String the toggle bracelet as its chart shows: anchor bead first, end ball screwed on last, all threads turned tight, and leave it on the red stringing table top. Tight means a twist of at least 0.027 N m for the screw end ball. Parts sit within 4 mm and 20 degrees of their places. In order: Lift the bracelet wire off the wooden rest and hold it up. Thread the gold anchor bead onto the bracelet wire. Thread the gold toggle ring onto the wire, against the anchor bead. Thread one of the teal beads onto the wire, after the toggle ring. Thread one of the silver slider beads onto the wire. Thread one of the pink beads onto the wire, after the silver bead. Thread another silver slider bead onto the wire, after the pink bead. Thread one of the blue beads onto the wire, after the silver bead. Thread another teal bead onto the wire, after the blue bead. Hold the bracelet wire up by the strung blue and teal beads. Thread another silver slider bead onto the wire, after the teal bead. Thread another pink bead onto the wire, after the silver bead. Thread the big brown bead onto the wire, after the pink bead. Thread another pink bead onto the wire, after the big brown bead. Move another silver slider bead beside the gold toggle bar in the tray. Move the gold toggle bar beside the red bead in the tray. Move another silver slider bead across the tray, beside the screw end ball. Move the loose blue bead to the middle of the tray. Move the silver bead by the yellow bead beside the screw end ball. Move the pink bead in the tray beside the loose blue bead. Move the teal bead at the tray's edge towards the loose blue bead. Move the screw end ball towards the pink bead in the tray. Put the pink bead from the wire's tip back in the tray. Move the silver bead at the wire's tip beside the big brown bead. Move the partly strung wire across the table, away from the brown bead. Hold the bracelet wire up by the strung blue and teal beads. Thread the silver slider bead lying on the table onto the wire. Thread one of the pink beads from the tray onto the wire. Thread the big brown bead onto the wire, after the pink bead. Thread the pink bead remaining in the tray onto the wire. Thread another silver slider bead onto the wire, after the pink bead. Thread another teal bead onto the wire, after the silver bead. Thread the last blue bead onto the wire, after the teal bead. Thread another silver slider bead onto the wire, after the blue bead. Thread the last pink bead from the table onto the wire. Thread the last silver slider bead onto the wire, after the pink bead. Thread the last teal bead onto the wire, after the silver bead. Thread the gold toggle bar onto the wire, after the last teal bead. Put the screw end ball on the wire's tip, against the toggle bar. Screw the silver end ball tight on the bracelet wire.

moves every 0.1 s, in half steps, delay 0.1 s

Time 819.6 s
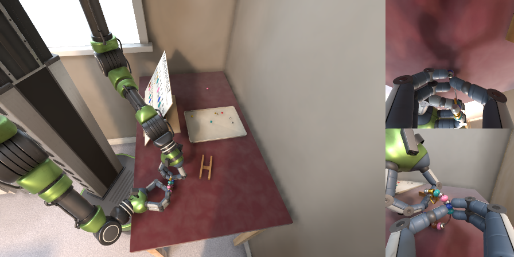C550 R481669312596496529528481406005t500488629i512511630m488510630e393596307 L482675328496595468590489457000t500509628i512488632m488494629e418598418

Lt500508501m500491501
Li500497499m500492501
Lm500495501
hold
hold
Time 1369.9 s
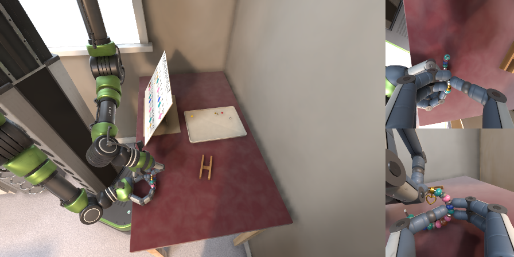C550 R466674317600504507506509401007t500488629i512511631m488512630e376598318 L463664327517598509598482511000t500509629i512494629m488490631e420596403

hold
hold
Rt500505498i500495498m500496498
Rt500506497
hold
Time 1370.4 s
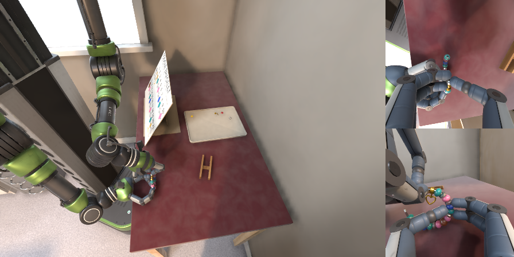C550 R466674317600504507506509401005t500489629i512511631m488512630e376598318 L463664327517598509598482511000t500509629i512494629m488490631e420596403

hold
R498498501500498500500i500495497
R498498501500496500500m500495498
R498498501500490497500
R498500501500486497500
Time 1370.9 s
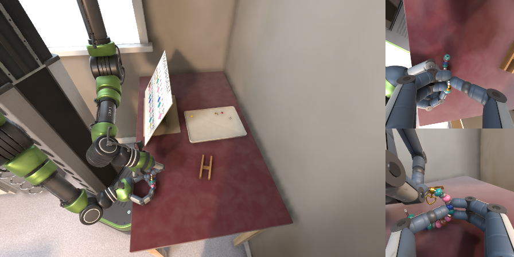C550 R466674317600504508507509401005t500489628i512511631m488512631e376598318 L463664327517598509598482511000t500509629i512494629m488490631e420596403

R500500500500484497500
R500500500500482497500
R500498500499484498500
R500498500499488498500
hold
